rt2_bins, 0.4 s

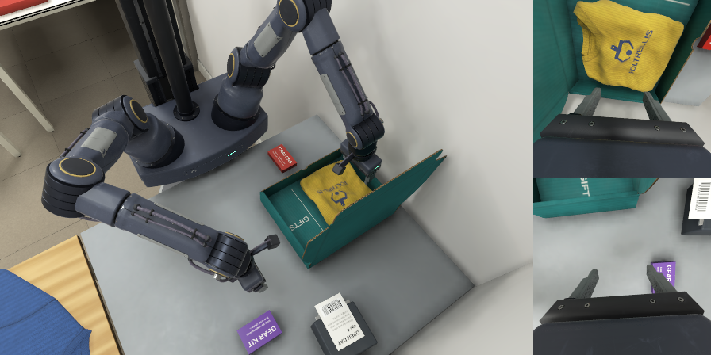R 567 -85 132, 0 23 -97, 100 0 0, 88. L 473 329 138, -1 21 -98, -100 -9 -1, 77. Base. Camera 781 -181 985, -43 27 -86, 52 85 0

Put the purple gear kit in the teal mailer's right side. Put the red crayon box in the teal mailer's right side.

0 130 125 128 128 128 128 52 127 127 130 128 128 128 76 128 128 128
